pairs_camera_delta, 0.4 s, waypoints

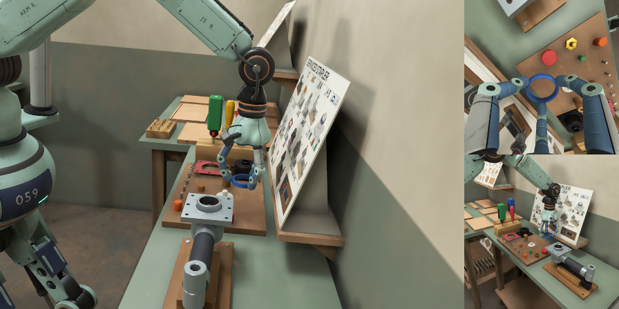R 29 53 807, -8 93 36, -44 -36 82, 51, tips 0 -32 146, 29 17 147, -30 17 146. Base. Camera 466, 8 -93 -37

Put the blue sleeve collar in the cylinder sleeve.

position x=-28 y=-31 z=-82 rotation rx=+0.0 ry=-0.1 rz=+0.3 grip=-15 thumb thumb_x=+0 thumb_y=+8 thumb_z=-2 index index_x=-11 index_y=-7 index_z=-4 middle middle_x=+11 middle_y=-7 middle_z=-3 | base forward=+0 left=+0 turn_left=+0.0
